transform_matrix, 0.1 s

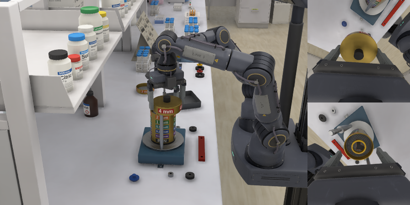R 486 90 234, 0 -1 -100, 89 -45 0, 110. L 455 305 330, 0 0 -100, -89 -46 0, 106. Base. Camera 366 1584 937, 10 -90 -43, -99 -10 -1
right matrix: 0.450 0.893 -0.003 0.486 0.893 -0.450 -0.006 0.090 -0.007 0.000 -1.000 0.234; gripper: 0.110
left matrix: 0.456 -0.890 -0.004 0.455 -0.890 -0.456 0.000 0.305 -0.002 0.004 -1.000 0.330; gripper: 0.106
base: 0.000 0.000 0.000

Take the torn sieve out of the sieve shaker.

right matrix: 0.450 0.893 -0.003 0.485 0.893 -0.450 -0.006 0.090 -0.007 0.000 -1.000 0.222
left matrix: 0.456 -0.890 -0.003 0.454 -0.890 -0.456 0.000 0.305 -0.002 0.003 -1.000 0.331; gripper: 0.092
